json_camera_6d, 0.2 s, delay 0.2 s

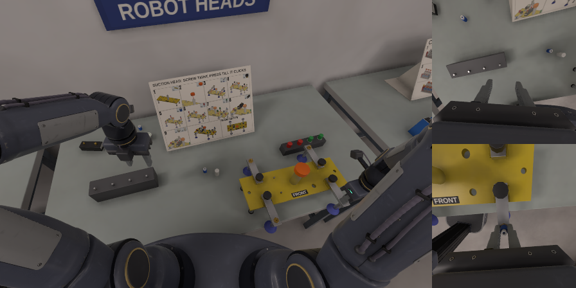R 435 184 654, 0 59 81, 96 -22 16, 15. L -239 56 617, 0 59 81, 100 2 -1, 50. Base. Head 1 54. Camera 1597, 0 -59 -81
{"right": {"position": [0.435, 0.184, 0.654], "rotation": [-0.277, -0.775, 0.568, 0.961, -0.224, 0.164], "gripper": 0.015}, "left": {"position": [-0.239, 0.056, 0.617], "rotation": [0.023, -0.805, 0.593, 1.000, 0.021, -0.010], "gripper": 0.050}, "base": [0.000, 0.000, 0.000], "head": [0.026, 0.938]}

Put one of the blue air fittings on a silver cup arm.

{"right": {"position": [0.434, 0.190, 0.662], "rotation": [-0.278, -0.773, 0.570, 0.961, -0.224, 0.164], "gripper": 0.000}, "left": {"position": [-0.239, 0.056, 0.617], "rotation": [0.023, -0.804, 0.594, 1.000, 0.021, -0.010], "gripper": 0.050}, "base": [0.000, 0.000, 0.000], "head": [0.026, 0.938]}
